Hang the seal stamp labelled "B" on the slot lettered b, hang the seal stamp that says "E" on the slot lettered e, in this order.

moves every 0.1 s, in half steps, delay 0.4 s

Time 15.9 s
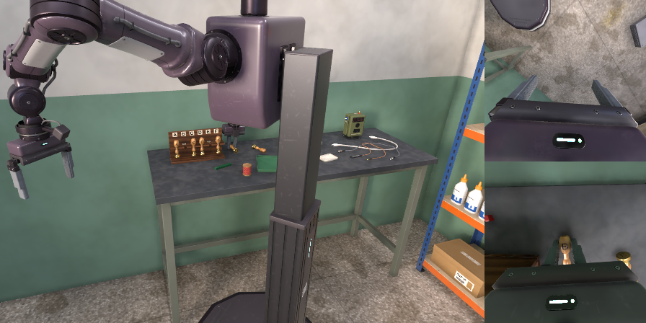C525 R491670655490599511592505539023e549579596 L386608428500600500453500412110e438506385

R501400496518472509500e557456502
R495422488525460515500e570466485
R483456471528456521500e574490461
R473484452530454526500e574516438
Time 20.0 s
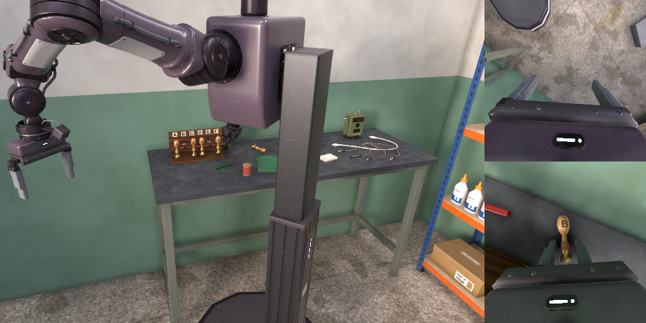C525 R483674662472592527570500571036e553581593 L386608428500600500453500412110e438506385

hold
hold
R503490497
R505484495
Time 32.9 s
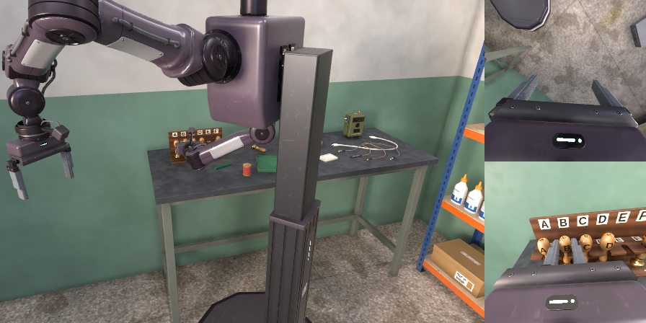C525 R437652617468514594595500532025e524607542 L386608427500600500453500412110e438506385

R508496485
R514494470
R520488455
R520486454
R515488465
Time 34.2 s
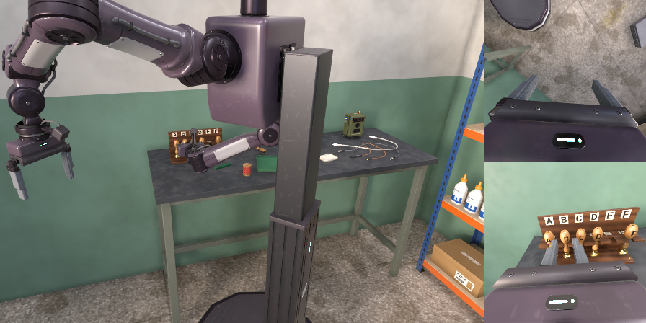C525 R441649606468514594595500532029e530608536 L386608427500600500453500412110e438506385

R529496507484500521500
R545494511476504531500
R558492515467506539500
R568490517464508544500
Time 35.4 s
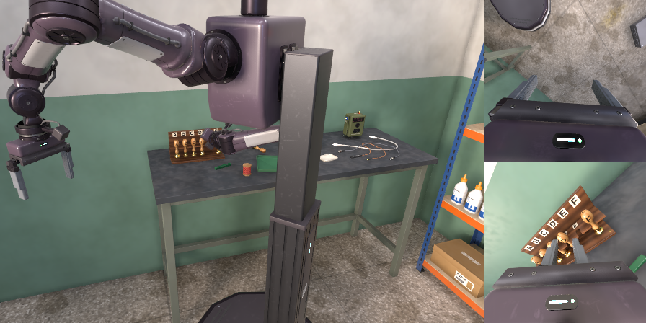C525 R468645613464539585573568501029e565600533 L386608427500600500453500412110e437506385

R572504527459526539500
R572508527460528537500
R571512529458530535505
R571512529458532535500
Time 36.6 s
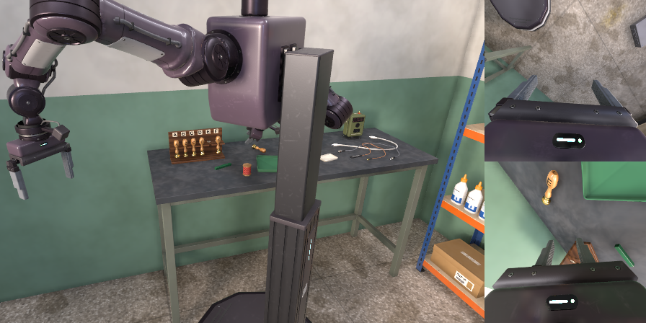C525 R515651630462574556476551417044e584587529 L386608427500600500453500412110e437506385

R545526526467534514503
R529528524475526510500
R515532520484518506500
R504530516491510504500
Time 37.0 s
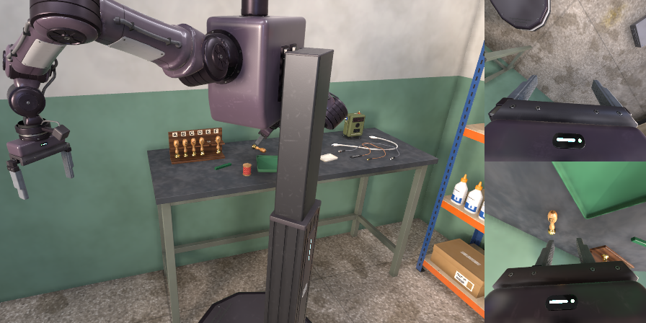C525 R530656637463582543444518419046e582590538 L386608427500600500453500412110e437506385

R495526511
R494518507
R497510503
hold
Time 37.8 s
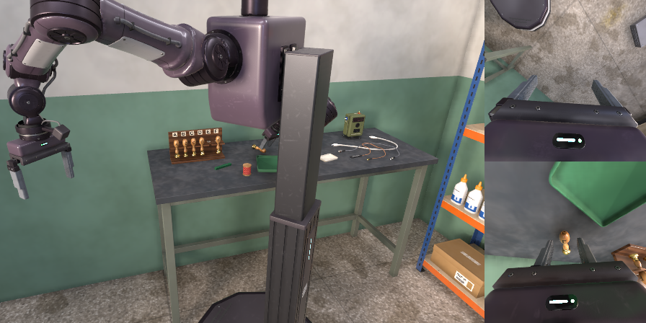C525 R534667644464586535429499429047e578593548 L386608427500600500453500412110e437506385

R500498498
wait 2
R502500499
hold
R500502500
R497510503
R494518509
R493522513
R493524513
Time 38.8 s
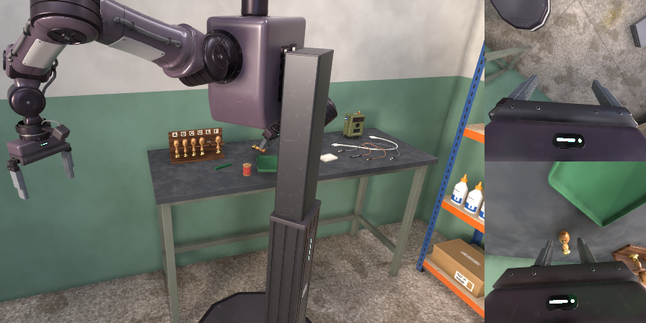C525 R534667644464586535429500429047e578593548 L386608427500600500453500412110e437506385

R494520509
R497512505
R500504502
hold
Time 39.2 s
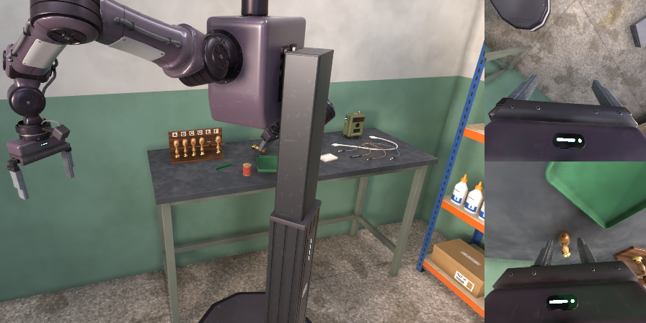C525 R532670646464586535429500429047e576594550 L386608427500600500453500412110e437506385

hold
R500500500500500500460
R502500500500500500460
R502498500500500500460
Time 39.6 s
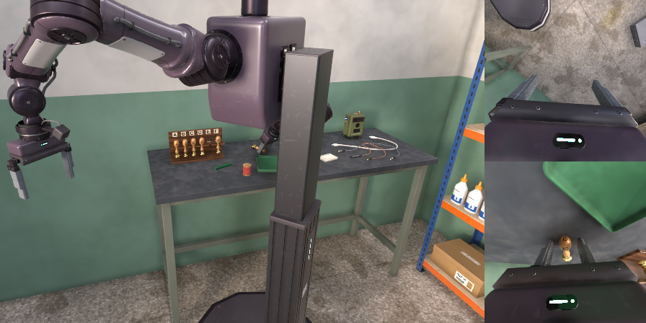C525 R531674647464586535429500429047e574594552 L386608427500600500453500412110e437506385

hold
R500500498500500500467
hold
hold
hold
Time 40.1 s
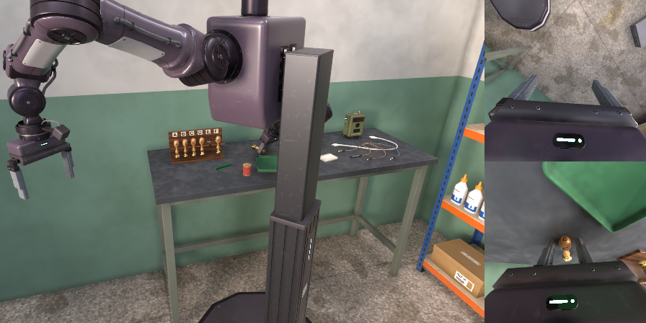C525 R531674647464587535429500429033e574594552 L386608428500600500453500412110e437506385

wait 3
R502494499
R502486500
R501470502
R502456500502498500500
R501446496502496499500
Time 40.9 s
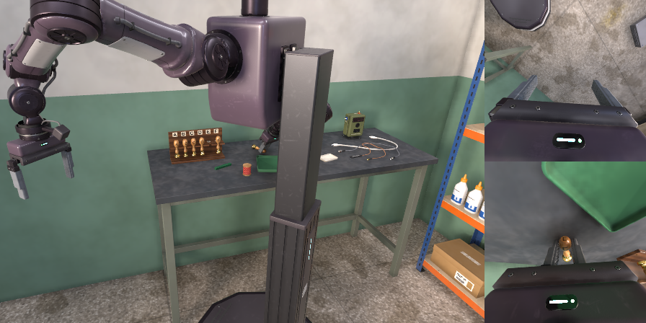C525 R531674647464587535429500429023e574594552 L386608427500600500453500412110e437506385

R497442495505494497500
R490442491512484495500
R483442487519474490500
R474444479525466484500e519486474
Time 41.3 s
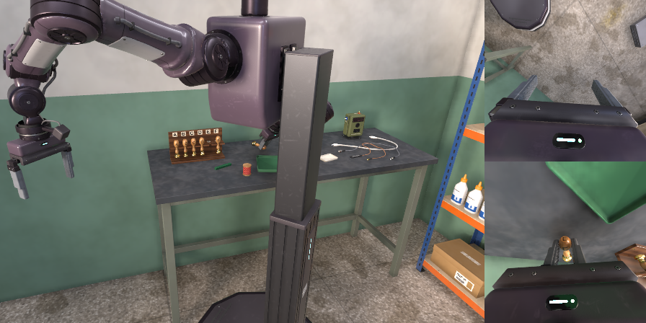C525 R531668647464587535430500429023e576593551 L386608428500600500453500412110e437506385

R466448471530460481500
R461462465532458479500
R458478462533456475500
R458490462534456473500
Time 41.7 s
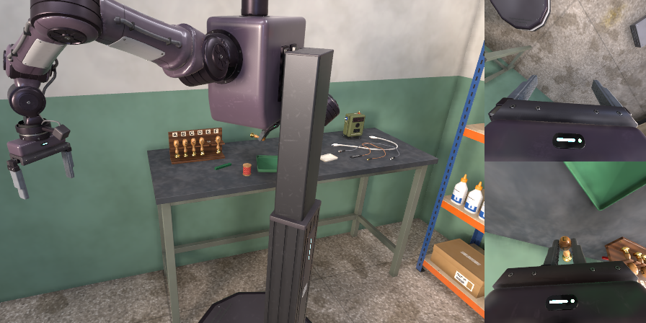C525 R529655645464585538439510421023e581590548 L386608428500600500453500412110e437506385

R458498462532458473500
R458500462532458473500
R458500462532458471500
R458500462533458469500
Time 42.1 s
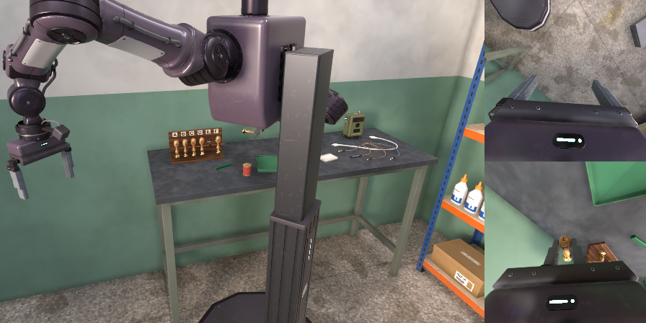C525 R518646637466581548476542412023e587585540 L386608427500600500453500412110e437506385

R458500464533460469500
R457498468533462469500
R456498470533462467500
R456500470532462465500
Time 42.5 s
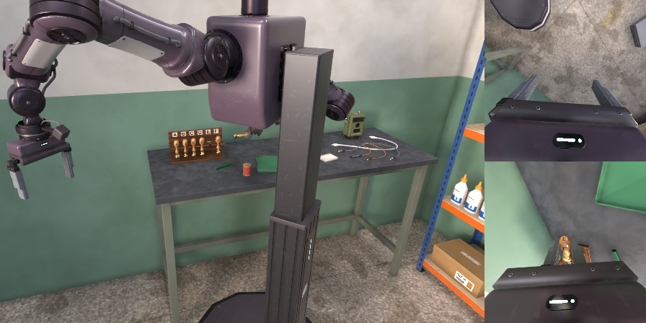C525 R508646629467576556515563424023e591581539 L386608427500600500453500412110e437506385

R457500475532464463500
R456500478533466461500
R454500480531466460500
R453500482531466460500
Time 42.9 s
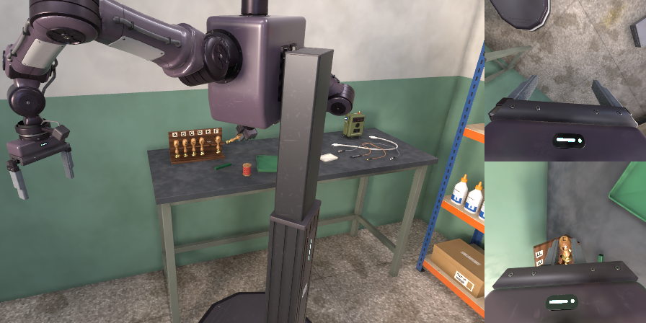C525 R498646621467570564552570451023e591579548 L386608427500600500453500412110e437506385

R453500484531468460500
R454502486529470458500
R453504488530470456500
R457508491529472458500
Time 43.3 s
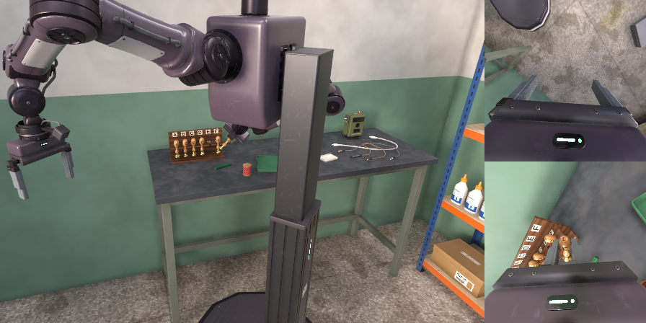C525 R489647617469564570578559480023e586584557 L386608427500600500453500412110e437506385

R462510494526474461500
R472510497521480468500
R484510498515486475500
R492506498508490485500
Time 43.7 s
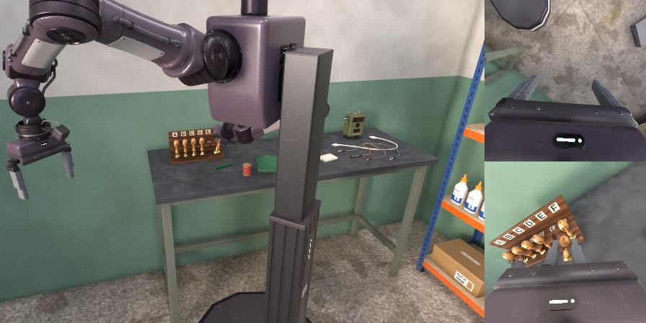C525 R476648613471556578595527515023e569594563 L386608427500600500453500412110e437506385

R498502500503496495500
hold
hold
R502500500500500500500
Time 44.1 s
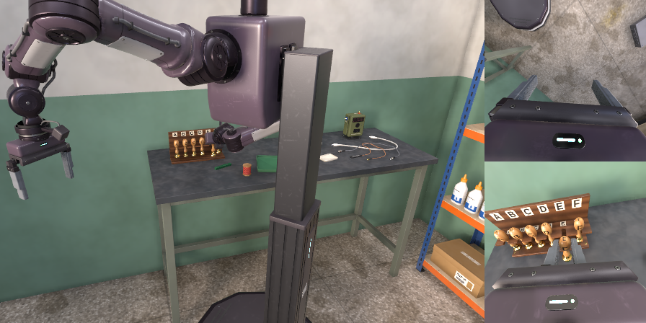C525 R471650612473551581595503530023e563598563 L386608427500600500453500412110e438506385

hold
hold
hold
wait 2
R504500501
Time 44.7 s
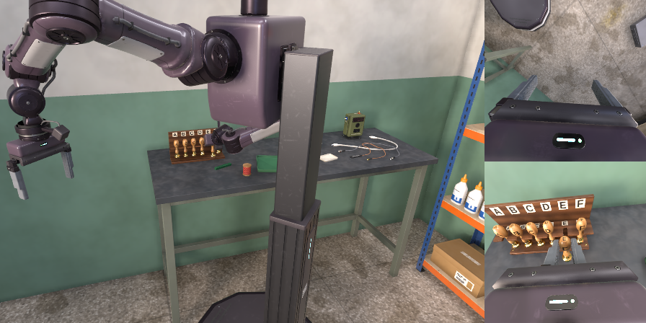C525 R470650612473551582595500532023e562598563 L386608427500600500453500412110e437506385

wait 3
R501500511
R497504518
R496506522
R496506522500500500500
R494504523
R494502523
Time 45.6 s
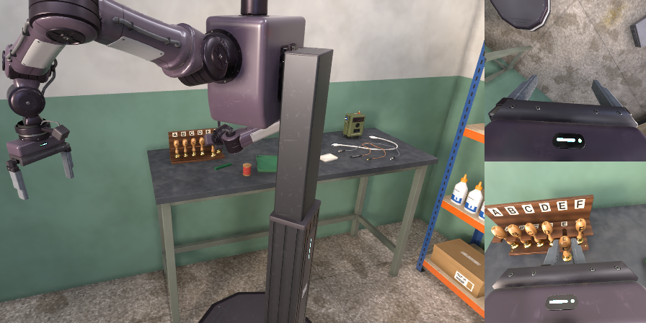C525 R470651614473551582595500532023e562598563 L386608427500600500453500412110e437506385

R495500521
R497500518
R497500518
R496500517
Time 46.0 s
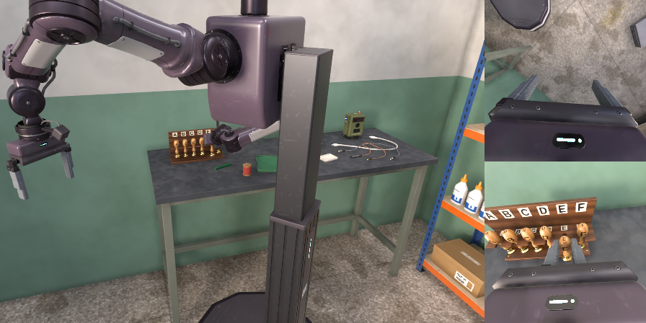C525 R468652619473551582595500532023e560598565 L386608427500600500453500412110e438506385

R498498516500500500500
R498498514
R499500512
R500500508
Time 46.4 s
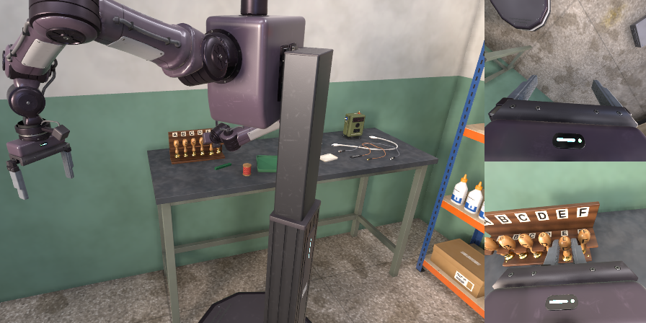C525 R467652623473551582595500532023e559597567 L386608427500600500453500412110e438506385

R501502504
R502504500
hold
R504502501
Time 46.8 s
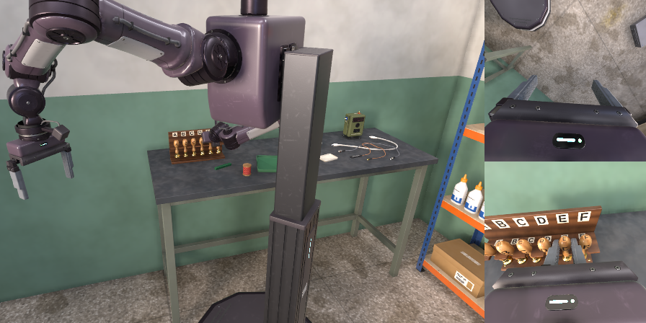C525 R466652626473551582595500532023e559597568 L386608427500600500453500412110e438506385

hold
hold
R504502501500500500510
R504502501500500500506
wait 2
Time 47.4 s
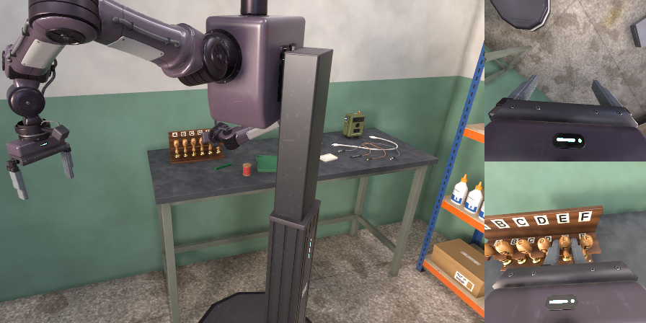C525 R466653626472550582595500532023e559597568 L386608427500600500453500412110e438506385

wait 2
R503498497
R506498491
R510494478
R515486458
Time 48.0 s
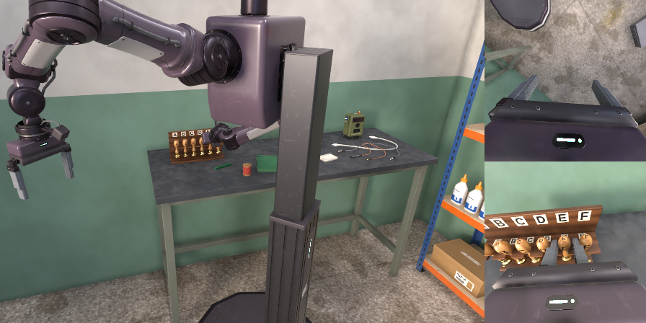C525 R466653626473551582595500532029e559597568 L386608427500600500453500412110e437506385

R521478443
R525470436
R525468434e514508469
R524470438e515512450
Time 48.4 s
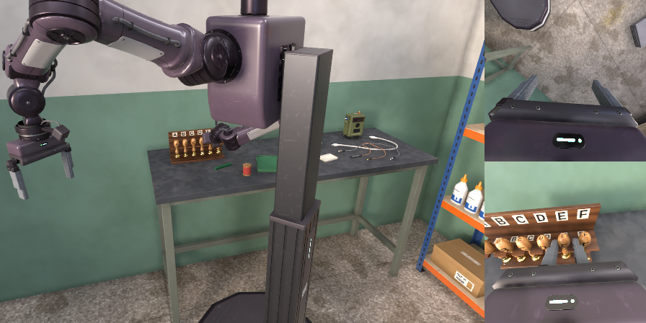C525 R467652622473551582595500532029e560597566 L386608427500600500453500412110e438506385

R518476453e512510445
R511484474e507506458
R507492489e502504476
hold
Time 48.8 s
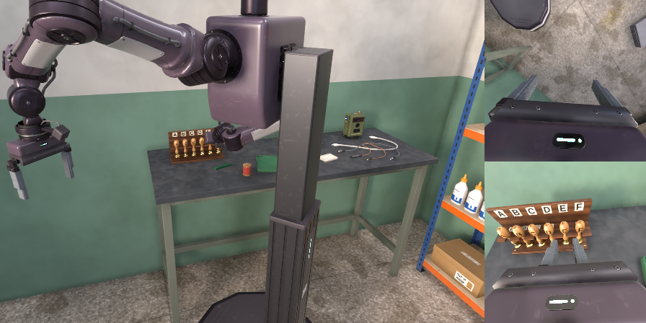C525 R472646608472551582595500532029e564598559 L386608427500600500453500412110e438506385

R501500502500500500500
hold
hold
hold
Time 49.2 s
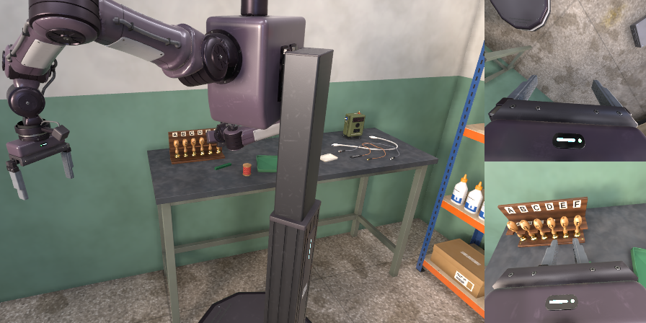C525 R474643602473551582595500532029e566599553 L386608427500600500453500412110e437506385

hold
hold
hold
hold
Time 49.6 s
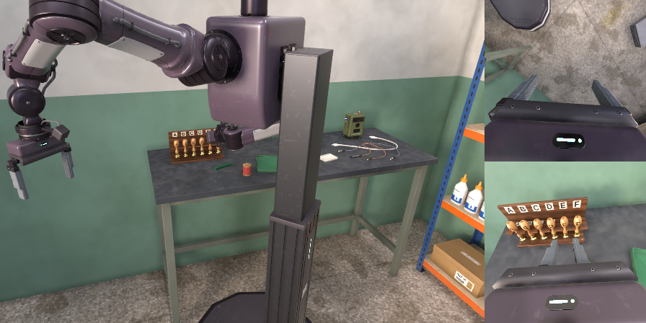C525 R474643602473551582595500532029e566599553 L386608427500600500453500412110e438506385

hold
hold
hold
hold
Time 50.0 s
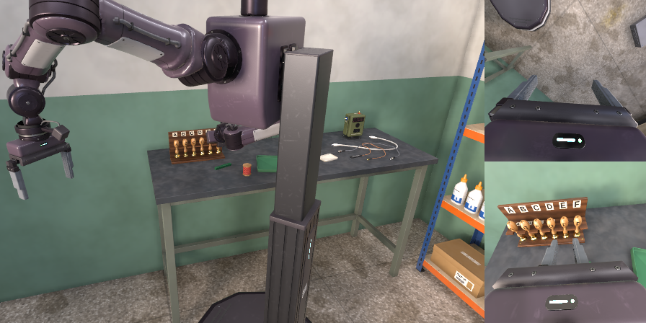C525 R474643602473551582595500532029e566599553 L386608427500600500453500412110e438506385

hold
hold
hold
hold
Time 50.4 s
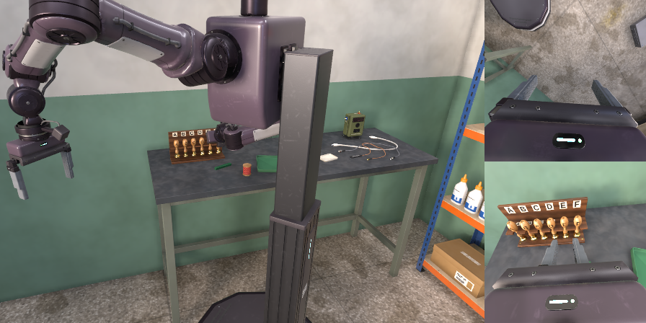C525 R474643602473551582595500532029e566599553 L386608427500600500453500412110e438506385

done
